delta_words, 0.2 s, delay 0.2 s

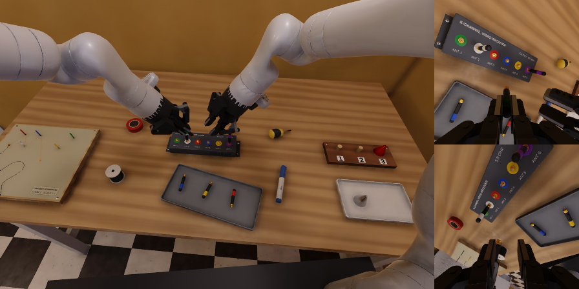R -12 487 447, -50 86 7, 41 31 -86, 27. L -101 487 438, 42 87 26, 83 -49 28, 9. Camera 670, 0 79 61, 100 0 0

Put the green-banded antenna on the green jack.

R right 41 up 3 away 3 tipaway 16 ccw 19 tipright 8 L left 11 down 3 away 19 tipnear 13 ccw 22 close 3
